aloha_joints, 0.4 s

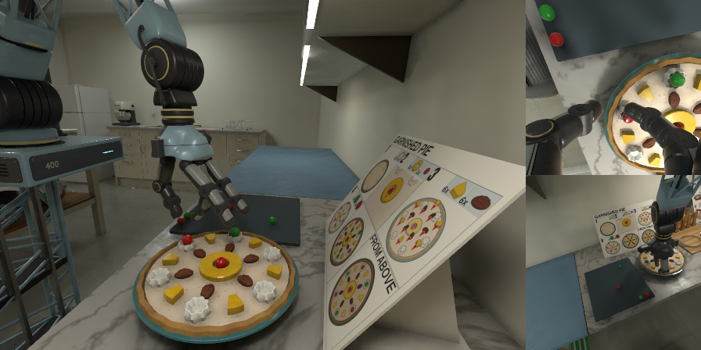R joints 12 22 -6 129 4 27 0, 537 -146 103, 3 -2 -100, 94 -35 4, 27, tips 0 -26 176, 30 121 160, 0 24 178, -30 122 159. Torso joints 522. Camera 714 -603 305, -4 97 -25, 100 5 3
[0.201, 0.380, -0.104, 2.249, 0.065, 0.480, -0.001, 0.18, 0.000, -0.026, 0.176, 0.030, 0.121, 0.160, 0.000, 0.024, 0.178, -0.030, 0.122, 0.159, 0.522]

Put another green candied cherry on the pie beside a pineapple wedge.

[0.014, 0.333, -0.104, 2.369, 0.052, 0.410, 0.195, 0.19, 0.000, -0.026, 0.176, 0.030, 0.125, 0.157, 0.000, 0.024, 0.178, -0.030, 0.124, 0.158, 0.521]
